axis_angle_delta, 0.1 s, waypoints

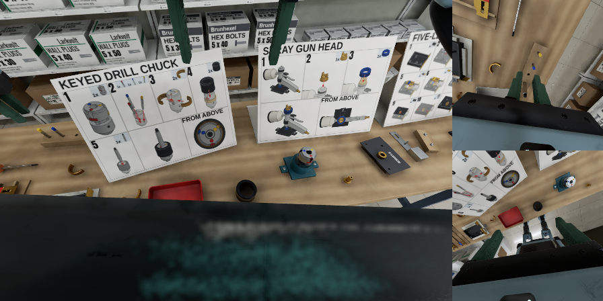R 366 6 393, 0 0 -100, 0 -100 0, 110. L 457 579 163, 6 3 -100, 95 29 6, 22. Base. Camera 111 2 530, 56 2 -83, 4 -100 0

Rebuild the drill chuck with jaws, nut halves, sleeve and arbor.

right position: -0.1 0.0 -0.1
left position: 2.1 1.3 -1.8; rotation: -0.09 -0.04 1.00 16.7
base: 0.0 0.0 0.0
